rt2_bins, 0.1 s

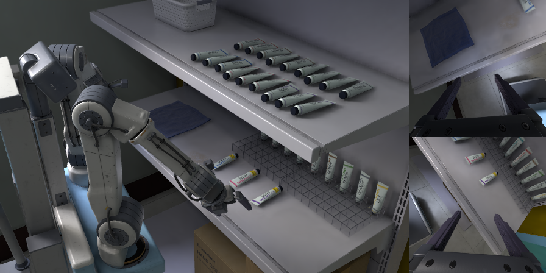R 593 -223 997, 55 25 -80, 77 -52 36, 80. L 469 380 1002, 44 7 -90, -13 -98 -14, 80. Camera 95 -1056 1862, 37 76 -54, 90 -44 0

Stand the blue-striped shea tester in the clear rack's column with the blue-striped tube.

0 128 128 121 128 128 128 0 128 128 121 128 128 128 0
